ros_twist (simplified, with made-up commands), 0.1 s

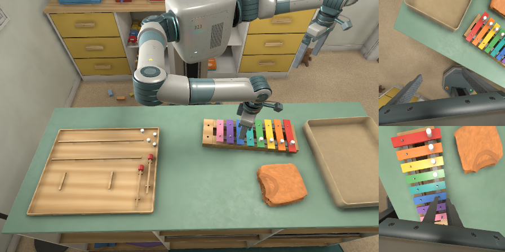R 592 -59 888, 0 0 -100, 68 -74 0, 25. L 431 333 1027, 1 0 -100, 24 -97 0, 128. Base. Camera 960 -454 1658, -53 22 -82, 40 92 -1

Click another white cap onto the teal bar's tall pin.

right_twist: {linear: {x: -0.095, y: -0.231, z: -0.008}, angular: {x: 0.00, y: 0.00, z: 0.00}}
right_gripper: {position: 0.025}
left_twist: {linear: {x: 0.000, y: 0.000, z: 0.000}, angular: {x: 0.00, y: 0.00, z: 0.00}}
left_gripper: {position: 0.128}
cmd_vel: {linear: {x: 0.000, y: 0.000}, angular: {z: 0.00}}
